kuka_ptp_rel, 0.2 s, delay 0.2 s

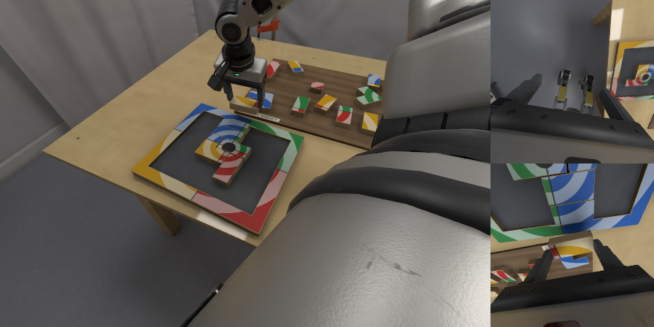R joints -40 133 12 104 100 -53 103, 437 -407 848, 10 -24 -96, 92 39 0, 78. L joints 127 33 -99 100 -57 96 -113, 388 112 1068, 0 0 -100, 0 -100 0, 110. Torso joints 324. Base. Head -46 52. Camera 93 -54 1191, 43 -45 -78, -72 -70 0

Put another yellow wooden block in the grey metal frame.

R: PTP_REL {A1 -5.64, A2 3.49, A3 8.77, A4 4.16, A5 -1.79, A6 -3.58, A7 12.33}
R: GRIP(67.8)
L: PTP_REL {A1 -0.11, A2 0.07, A3 -0.06, A4 0.15, A5 -0.11, A6 -0.14, A7 0.03}
SET_torso({t1 1.2})
